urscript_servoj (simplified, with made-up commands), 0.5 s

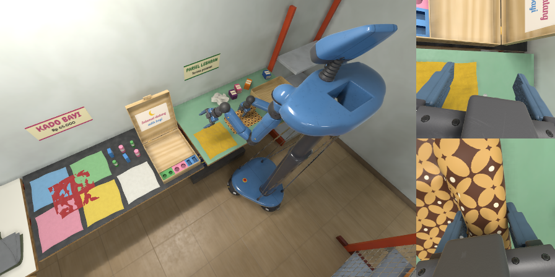R joints -33 11 84 -8 -83 -56, 494 19 897, 25 0 -97, 97 -1 25, 62. L joints 31 4 132 -10 -99 49, 441 476 1136, 42 45 -79, 91 -19 37, 94. Torso joints 806. Base. Camera -316 1004 2323, 43 -33 -84, -55 -84 5
right: servoj([-0.5814, 0.1987, 1.4650, -0.1420, -1.4500, -0.9801])
right: rq_move(88)
left: servoj([0.5355, 0.0737, 2.2977, -0.1814, -1.7268, 0.8559])
left: rq_move(1)
set_torso([0.806])
set_base([0.000, 0.000, 0.0000])

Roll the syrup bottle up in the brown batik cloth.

right: servoj([-0.6616, 0.0753, 1.5615, -0.3306, -1.2347, -0.8546])
right: rq_move(101)
left: servoj([0.5363, 0.0720, 2.2995, -0.1806, -1.7262, 0.8555])
set_base([0.000, 0.000, 0.0002])
